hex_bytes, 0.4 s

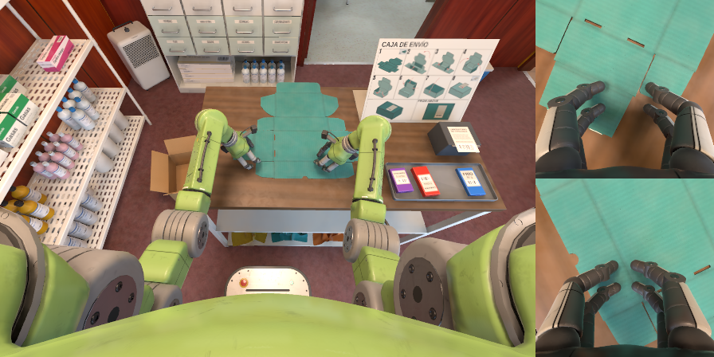R 203 720 444, -35 92 19, 43 -2 90, 16, tips 18 -16 147, 18 16 146, -18 18 147, -18 -14 145. L -65 721 468, 37 91 18, 39 3 -92, 56, tips 18 36 147, 18 -36 147, -18 -38 146, -18 37 147. Base. Head 0 63. Camera 745, 0 89 45, 100 0 0

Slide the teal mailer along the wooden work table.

8AF4F784C8118107F3DF68008008008008008008007EC7F88007E381356F98B6D88087F67E88E980080080080080080080081E80A800800800800800800800800
